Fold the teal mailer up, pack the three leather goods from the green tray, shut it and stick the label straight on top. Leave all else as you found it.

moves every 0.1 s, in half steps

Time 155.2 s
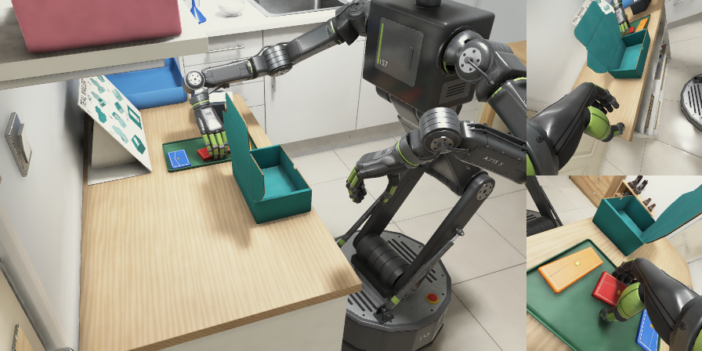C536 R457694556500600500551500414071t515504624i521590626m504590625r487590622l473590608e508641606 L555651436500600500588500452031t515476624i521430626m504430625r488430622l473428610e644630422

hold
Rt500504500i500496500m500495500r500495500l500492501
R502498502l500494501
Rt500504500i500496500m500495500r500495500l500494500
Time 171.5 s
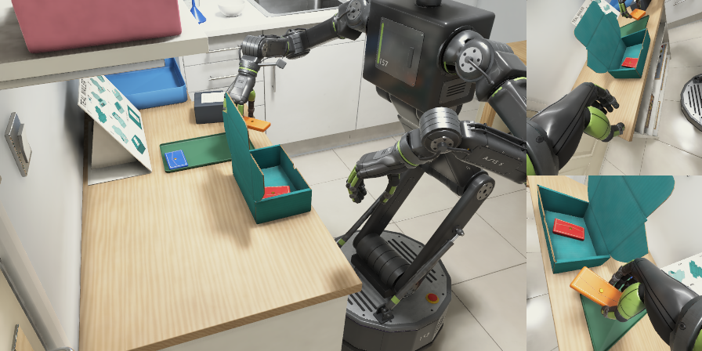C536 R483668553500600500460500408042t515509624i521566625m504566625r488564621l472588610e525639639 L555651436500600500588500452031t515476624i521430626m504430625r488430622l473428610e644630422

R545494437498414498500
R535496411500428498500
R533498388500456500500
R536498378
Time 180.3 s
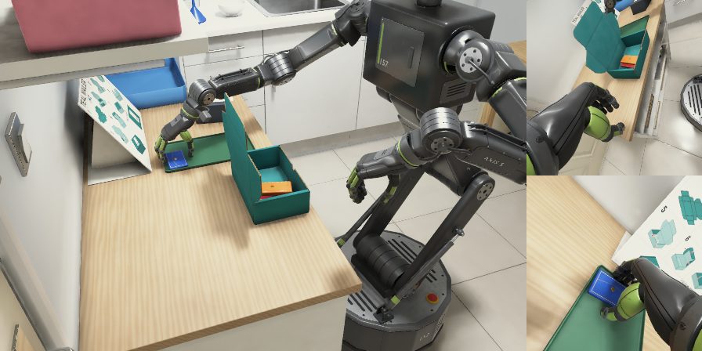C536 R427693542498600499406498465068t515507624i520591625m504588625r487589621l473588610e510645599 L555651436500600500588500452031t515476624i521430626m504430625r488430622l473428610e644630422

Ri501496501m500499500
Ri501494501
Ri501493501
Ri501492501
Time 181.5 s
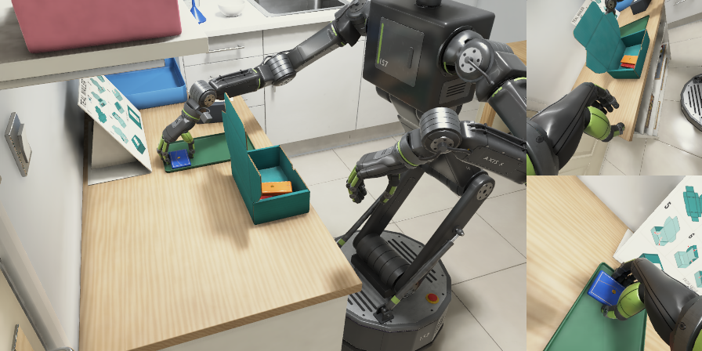C536 R428694543500600500406500465057t515512625i521584626m504584625r487582622l474586610e510646600 L555651436500600500588500452031t515476624i521430626m504430625r488430622l473428610e644630422

Rt501527495i500487499m500493499r500496499
Ri500486498l499503499
Rt501526495i499483498m500492499
hold
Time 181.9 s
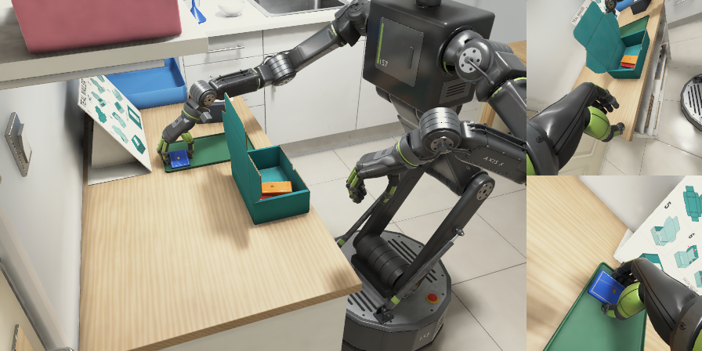C536 R428694543500600500406500465055t516514624i521584625m504583625r487582621l473586610e510646600 L555651436500600500588500452031t515476624i521430626m504430625r488430622l473428610e644630422

hold
Rt500526495
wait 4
R502492502
R502480502
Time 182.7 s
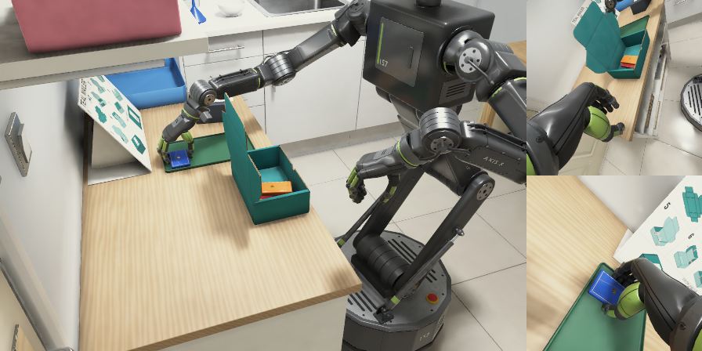C536 R428693543500600500406500465055t515514624i520584625m504583625r487581621l473586610e510646600 L555651436500600500588500452031t515476624i521430626m504430625r488430622l473428610e644630422

R500466502
R500454500
R502444500
R502430500
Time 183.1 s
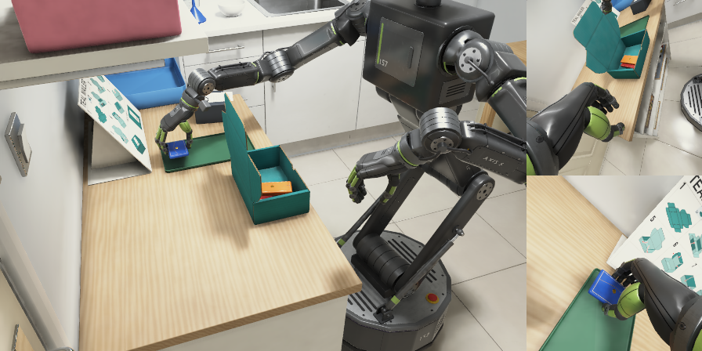C536 R428683543500600500406500465055t515514624i520584625m504583625r487581621l473587610e508643601 L555651436500600500588500452031t515476624i521430626m504430625r488430622l473428610e644630422

R502430502
R500446502
R502466502
hold
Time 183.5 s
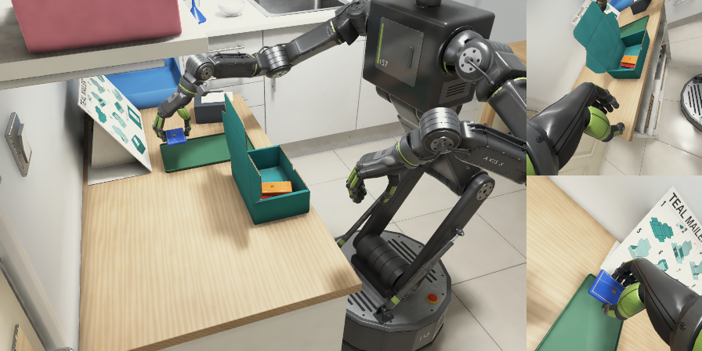C536 R428673543500600500406500465055t515514624i520584625m504583625r487580621l473587610e506640602 L555651436500600500588500452031t515476624i521430626m504430625r488430622l473428610e644630422

hold
hold
hold
R518492503500484500500
R538486507500464500500t500526495i501483499r501497500
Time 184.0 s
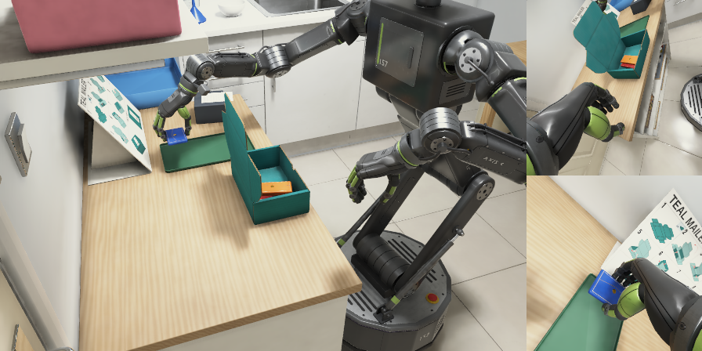C536 R429672543500600500408500460055t515514624i520584625m504583625r487580621l473587610e507640603 L555651436500600500588500452031t515476624i521430626m504430625r488430622l473428610e644630422

R567478517500440500500
R594476526498420498500e523494586
R611480539498412498500
R616486550498410498500
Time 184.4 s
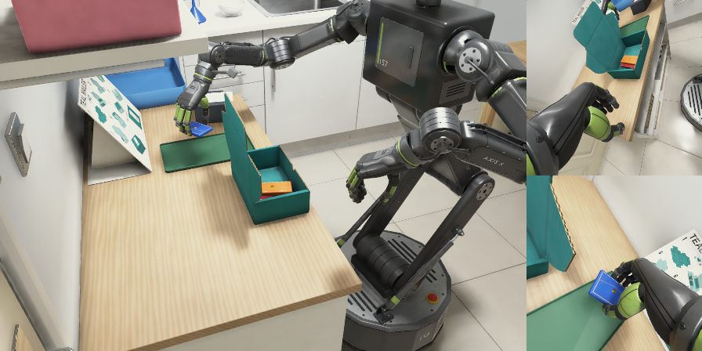C536 R448668548499600500442500418055t513514624i522583626m504584625r488579621l473587610e512639621 L555651436500600500588500452031t515476624i521430626m504430625r488430622l473428610e644630422

R618492556500414498500
R616492552498420498500
R617494515498434498500
R615496471500450498500
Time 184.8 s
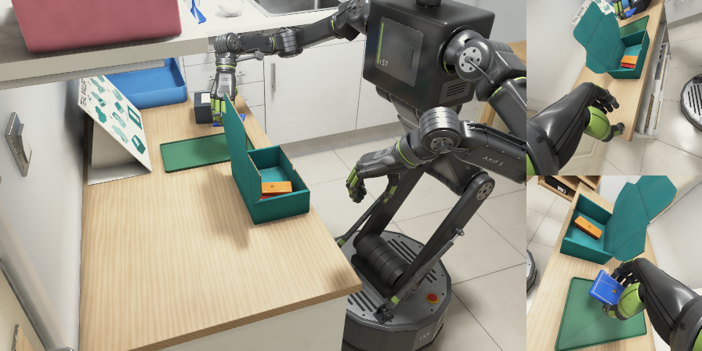C536 R473667557499600500497500400055t513514624i522583626m504584625r488579621l473588610e519637636 L555651436500600500588500452031t515476624i521430626m504430625r488430622l473428610e644630422

R594498425500472498500t503526495r499497500
R571500393500490498500
R552500378
R540498377
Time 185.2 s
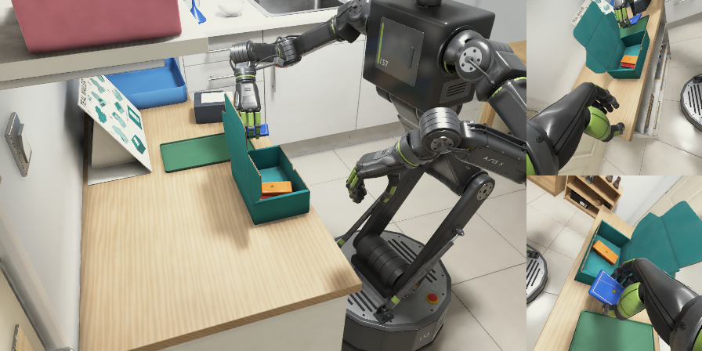C536 R490667536500600500510500401055t514514624i522583626m504584625r487578621l473588610e515643624 L555651436500600500588500452031t515476624i521430626m504430625r488430622l473428610e644630422

R536498382
R535502392500502500500
R532508402500504500500
R529512410498506500500
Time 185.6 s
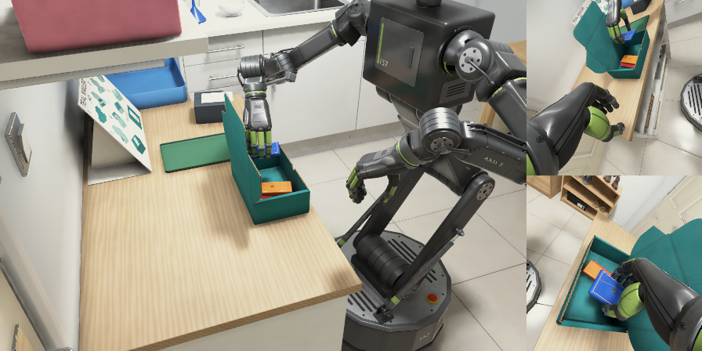C536 R498668511500600501509501400055t514514624i522583626m504584625r487578621l473588610e511647602 L555651436500600500588500452031t515476624i521430626m504430625r488430622l473428610e644630422

R527516416498506502500
R524524426498504502500
R512540453
R499554482500502500500
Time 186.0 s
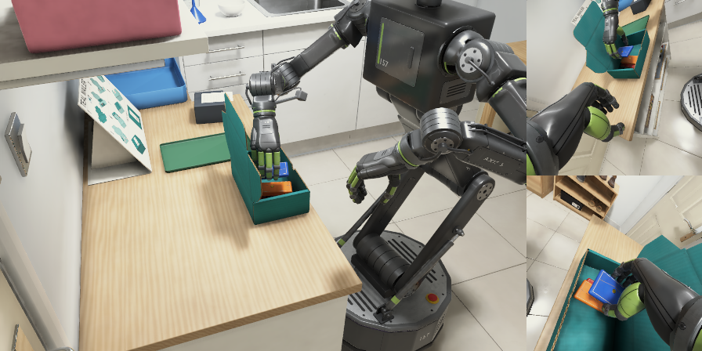C536 R502675495500600500506500400055t514514624i522583626m504584625r487578621l473588610e513650589 L555651436500600500588500452031t515476624i521430626m504430625r488430622l473428610e644630422

R494552500
R498540504t503526495i498483498
R500532504
R502526502
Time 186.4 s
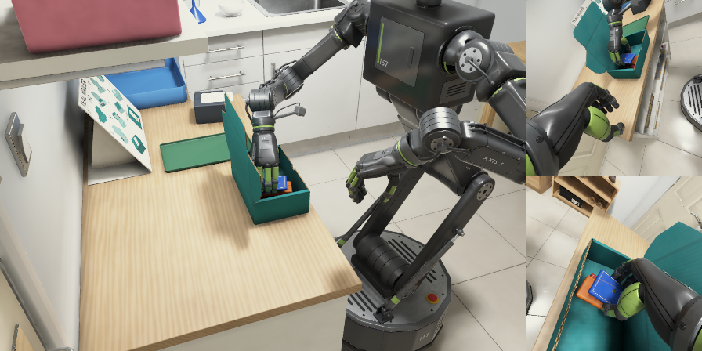C536 R501684495500600500505500400055t515514624i521584626m504583625r487578621l473588610e515653589 L555651436500600500588500452031t515476624i521430626m504430625r488430622l473428610e644630422

R502514502
R502506504
hold
hold
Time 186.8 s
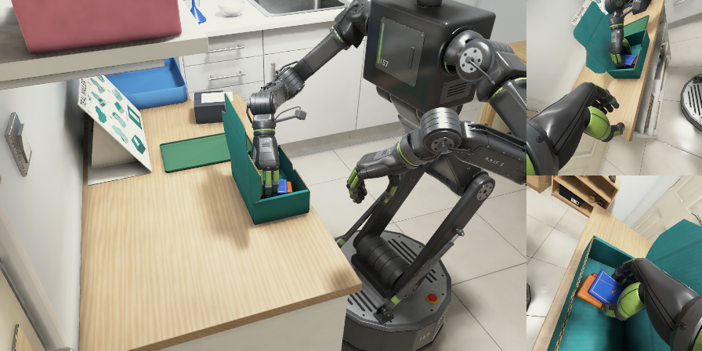C536 R501686495499600500505500400055t516514624i521583626m504583625r487577621l473588610e516654590 L555651436500600500588500452031t515476624i521430626m504430625r488430622l473428610e644630422

R500498502500500500500
hold
hold
Rt500526495i500483498r501499501
